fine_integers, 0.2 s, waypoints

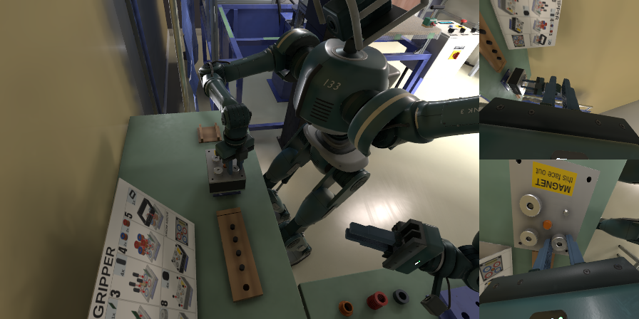R 393 33 123, -1 0 -100, -98 -19 1, 28. L 314 407 302, 74 -67 0, -1 -1 100, 13. Base. Camera 620 505 728, -31 -61 -73, -91 41 4
39319,3271,12312,24151,-20014,-207,2827,31354,40693,30174,14794,6391,6628,1286,0,0,0

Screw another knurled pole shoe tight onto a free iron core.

39422,3287,12303,24236,-19955,-228,3827,31403,40734,30074,14818,6308,6529,1286,-20,-24,-3
